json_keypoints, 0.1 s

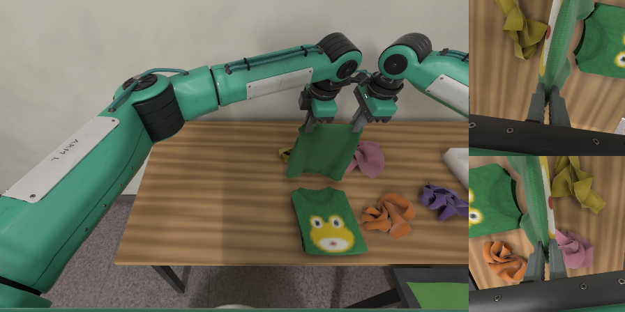R 605 -337 1018, 13 2 -99, 99 2 13, 7. L 605 -208 1018, 14 -1 -99, -99 -2 -14, 7. Base. Head 0 49. Camera 134 -3 1431, 66 0 -75, 0 -100 0
{"right": {"points": [589.8, -339.5, 1136.8, 591.5, -336.9, 1016.1, 618.4, -336.4, 1019.5]}, "left": {"points": [588.0, -206.3, 1136.8, 592.1, -208.0, 1016.2, 618.6, -207.5, 1020.0]}, "base": [0.0, 0.0, 0.000], "head": [0.002, 0.849]}

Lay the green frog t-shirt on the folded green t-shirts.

{"right": {"points": [589.8, -339.4, 1128.3, 591.3, -337.0, 1007.5, 618.9, -336.5, 1011.1]}, "left": {"points": [588.9, -206.0, 1128.4, 594.0, -207.8, 1007.9, 618.1, -207.3, 1011.4]}}
